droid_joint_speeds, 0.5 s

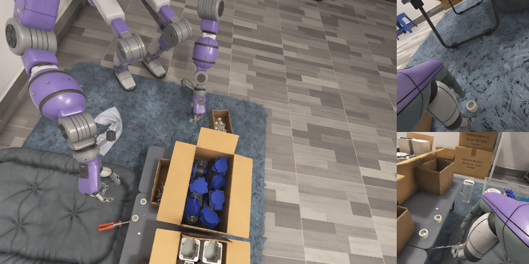R joints 44 36 -1 88 15 -41 68, 605 -415 304, 36 26 -90, 65 -76 4, 20, tips 15 23 124, 15 71 126, 6 43 74, -10 40 66. L joints 56 17 -64 48 -62 -7 105, 431 71 48, -2 -12 -99, -90 43 -4, 20, tips 15 -22 124, 15 -70 125, 6 -44 73, -10 -41 65. Torso joints 9. Camera 795 -353 970, -27 38 -89, 61 78 15

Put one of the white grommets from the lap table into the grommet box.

[0.00, 0.00, 0.00, 0.00, 0.00, 0.00, 0.00, 0.79, 0.000, 0.000, 0.000, 0.000, 0.000, 0.000, 0.000, 0.000, 0.000, 0.000, 0.000, 0.000, -0.20, -0.38, 1.09, -0.30, -0.56, 0.44, -0.49, 0.79, 0.000, 0.001, -0.001, 0.000, 0.000, -0.001, 0.000, 0.001, -0.001, 0.000, 0.000, 0.000, -0.002]
